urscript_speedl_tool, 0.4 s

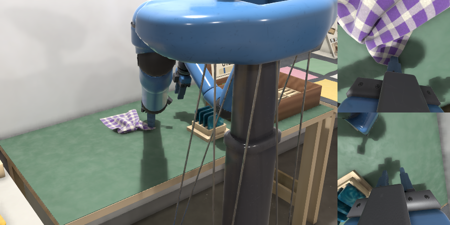R 42 752 1824, -17 96 24, -29 -28 92, 34. L -91 864 1728, -3 100 -3, 51 4 86, 0. Base. Camera 1678, 0 42 91, 100 1 0

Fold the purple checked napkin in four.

speedl(in_tool([0.000, 0.000, 0.000, 0.00, 0.00, 0.00]), a=5) # right
rq_move(162) # right
speedl(in_tool([-0.004, 0.003, -0.006, -0.01, -0.01, 0.00]), a=5) # left
rq_move(255) # left
set_base([0.000, 0.000, 0.000])
